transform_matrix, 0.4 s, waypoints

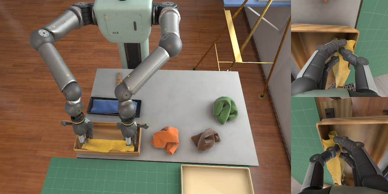R 704 -164 850, 24 3 -97, -97 0 -24, 0, tips 0 -7 143, 23 -6 143, 0 10 149, -23 -2 144. L 709 58 852, 26 -1 -97, 97 0 26, 0, tips 0 7 144, 23 8 142, 0 -10 148, -23 5 144. Base. Camera 1097 191 1870, -54 -6 -84, -5 100 -4
right matrix: 0.003 -0.972 0.235 0.704 -1.000 0.003 0.025 -0.164 -0.025 -0.235 -0.972 0.850; gripper: 0.000; thumb: 0.000 -0.007 0.143; index: 0.023 -0.006 0.143; middle: 0.000 0.010 0.149; ring: -0.023 -0.002 0.144
left matrix: 0.005 0.967 0.257 0.709 1.000 -0.002 -0.015 0.058 -0.014 0.257 -0.966 0.852; gripper: 0.000; thumb: 0.000 0.007 0.144; index: 0.023 0.008 0.142; middle: 0.000 -0.010 0.148; ring: -0.023 0.005 0.144
base: 0.000 0.000 0.000

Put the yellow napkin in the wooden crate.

right matrix: -0.002 -0.992 0.125 0.686 -1.000 0.004 0.019 -0.164 -0.020 -0.125 -0.992 0.832; thumb: 0.000 0.004 0.138; middle: 0.000 -0.005 0.142; ring: -0.023 -0.004 0.143
left matrix: -0.004 0.990 0.143 0.691 1.000 0.006 -0.012 0.057 -0.013 0.143 -0.990 0.833; thumb: 0.000 -0.006 0.137; index: 0.023 0.008 0.143; middle: 0.000 0.005 0.143; ring: -0.023 0.009 0.143
